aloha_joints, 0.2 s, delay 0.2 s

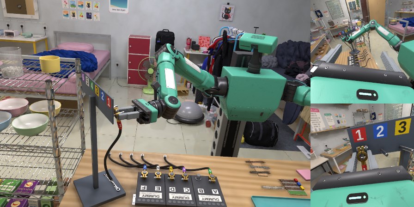R joints -38 133 15 81 -154 65 115, 719 -716 433, 52 -85 6, -85 -52 1, 28. L joints 92 28 -28 82 -49 81 -43, 526 107 665, -19 -97 -13, -91 23 -35, 110. Torso joints 538. Base. Camera 1433 -620 789, -92 3 -40, 0 100 7
[1.605, 0.480, -0.480, 1.427, -0.852, 1.416, -0.746, 1.00, -0.660, 2.316, 0.255, 1.406, -2.694, 1.132, 2.001, 0.26, 0.538, 0.000, 0.000, 0.000]

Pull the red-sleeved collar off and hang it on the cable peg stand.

[1.605, 0.480, -0.480, 1.427, -0.852, 1.416, -0.746, 1.00, -0.682, 2.316, 0.258, 1.376, -2.701, 1.111, 2.007, 0.00, 0.538, 0.000, 0.000, 0.000]
